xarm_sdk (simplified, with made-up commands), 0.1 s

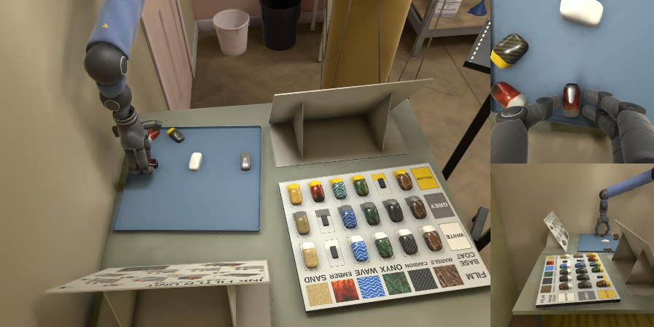R 645 -862 32, -1 0 -100, 100 4 -1, 39, tips 0 -32 176, 15 30 178, -15 30 178. Base. Camera 1343 -518 886, -61 -4 -79, 2 100 -6
arm.set_servo_cartesian([644.8, -862.0, 32.0, -179.5, -0.3, 92.5])
arm.set_gripper_position(219)
arm.move_thumb(0.0, -31.5, 176.5)
arm.move_index(15.2, 30.4, 177.9)
arm.move_middle(-15.2, 30.0, 177.7)
base.move(0.0, 0.0, 0.0)

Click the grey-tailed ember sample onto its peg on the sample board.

arm.set_servo_cartesian([644.3, -862.6, 28.7, -179.7, -0.2, 92.5])
arm.set_gripper_position(218)
arm.move_thumb(0.0, -31.3, 175.9)
arm.move_index(15.2, 30.1, 178.2)
arm.move_middle(-15.2, 29.9, 177.7)
base.move(0.1, 0.1, 0.0)
